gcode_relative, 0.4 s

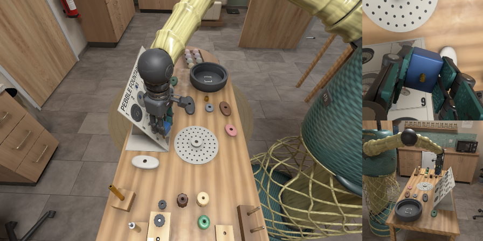R 678 183 992, 0 0 -100, 14 99 0, 37. Base. Camera 504 504 1458, 20 -60 -78, -95 -33 1

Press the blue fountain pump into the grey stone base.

G91 G1 X-27.7 Y-114.1 Z0.9 A0.1 B-0.2 C-12.5 S0.0
